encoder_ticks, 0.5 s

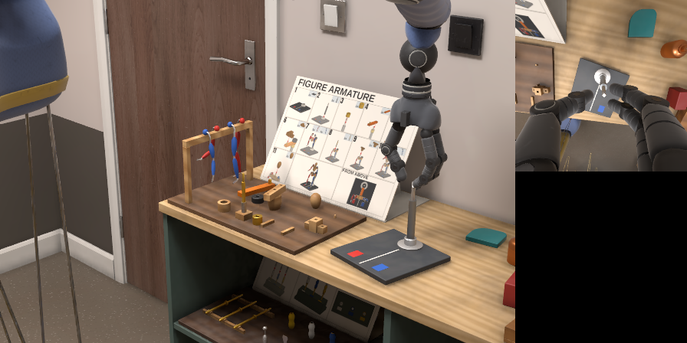R joints 75 58 -95 83 -72 -6 -153, 766 -546 181, 0 0 -100, -5 -100 0, 25, tips 0 -25 176, 15 23 178, -15 23 178. Torso joints 920. Base. Camera -769 -1289 825, 75 56 -35, 60 -80 -1
2904,2708,971,2991,1227,1979,308,25,0,-25,176,15,23,178,-15,23,178,920,0,0,2048

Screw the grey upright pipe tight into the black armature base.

2861,2692,964,2958,1281,1967,289,18,0,-22,176,15,19,178,-15,19,178,920,0,0,2048
